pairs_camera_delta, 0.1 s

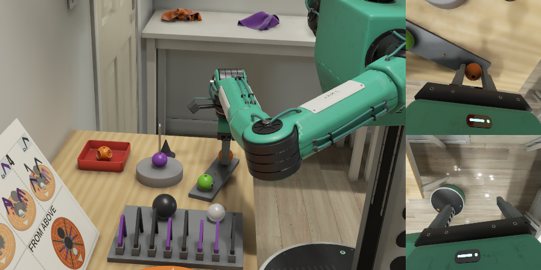R 24 -485 1791, -4 90 43, -14 -43 89, 110. L 60 55 1415, -3 90 44, 7 -44 90, 38. Base. Camera 1493, 4 -90 -43

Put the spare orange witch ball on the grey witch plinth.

R: position x=+0 y=+0 z=+0 rotation rx=+0.1 ry=+0.0 rz=+0.1 | L: grip=-5
